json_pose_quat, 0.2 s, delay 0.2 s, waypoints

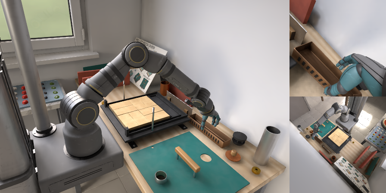R 616 -93 39, 0 1 -100, 100 -1 0, 60, tips 12 3 105, 17 76 105, 3 76 105. Base. Camera -42 -589 601, 45 75 -48, 87 -50 4
{"arm": {"position": [0.616, -0.093, 0.039], "rotation": [0.002, -0.709, -0.705, -0.002], "gripper": 0.060, "thumb": [0.012, 0.003, 0.105], "index": [0.017, 0.076, 0.105], "middle": [0.003, 0.076, 0.105]}, "base": [0.000, 0.000, 0.000]}

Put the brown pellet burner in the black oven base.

{"arm": {"position": [0.616, -0.093, 0.035], "rotation": [0.001, -0.704, -0.710, -0.001], "gripper": 0.058, "thumb": [0.012, 0.005, 0.105], "index": [0.017, 0.074, 0.105], "middle": [0.004, 0.073, 0.105]}}
